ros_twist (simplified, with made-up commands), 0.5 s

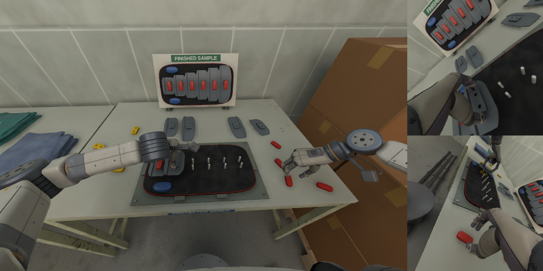R 385 -383 58, 0 0 -100, 33 95 0, 36, tips 15 21 124, 24 73 126, 6 72 126, -10 40 66, -22 39 60. L 478 88 74, 0 0 -100, -100 2 0, 55, tips 15 -10 124, 24 -80 126, 7 -80 125, -10 -42 56, -22 -42 51. Base. Head -4 44. Camera 132 -6 538, 72 -5 -69, -7 -100 0

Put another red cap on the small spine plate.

right_twist: {linear: {x: 0.000, y: 0.000, z: 0.000}, angular: {x: 0.00, y: 0.00, z: 0.00}}
right_gripper: {position: 0.036}
right_thumb: {thumb_x: 0.000, thumb_y: 0.000, thumb_z: 0.000}
right_index: {index_x: 0.000, index_y: 0.000, index_z: 0.000}
right_middle: {middle_x: 0.000, middle_y: 0.000, middle_z: 0.000}
right_ring: {ring_x: 0.000, ring_y: 0.000, ring_z: 0.000}
right_little: {little_x: 0.000, little_y: 0.000, little_z: 0.000}
left_twist: {linear: {x: 0.000, y: 0.000, z: -0.018}, angular: {x: 0.00, y: 0.00, z: 0.00}}
left_gripper: {position: 0.040}
left_thumb: {thumb_x: 0.000, thumb_y: 0.000, thumb_z: 0.000}
left_index: {index_x: 0.000, index_y: 0.000, index_z: 0.000}
left_middle: {middle_x: 0.000, middle_y: 0.000, middle_z: 0.000}
left_ring: {ring_x: 0.000, ring_y: 0.000, ring_z: 0.000}
left_little: {little_x: 0.000, little_y: 0.000, little_z: 0.000}
cmd_vel: {linear: {x: 0.000, y: 0.000}, angular: {z: 0.000}}
head: {pan: 0.00, tilt: 0.00}
